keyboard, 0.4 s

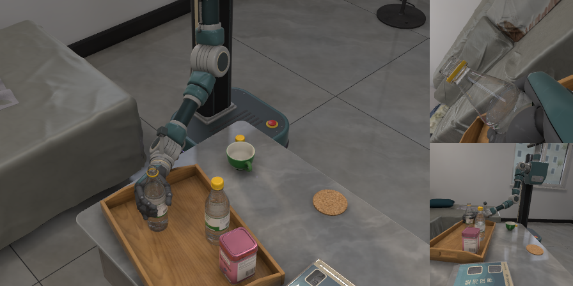R -141 1130 1038, 47 5 -88, -88 -1 -47, 25, tips 16 25 122, 21 66 124, 4 63 123, -13 64 122, -27 85 110. Camera 1249, 0 66 75, 100 0 0

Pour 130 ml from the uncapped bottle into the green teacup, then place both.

> r24 w4 i1 j1 x15
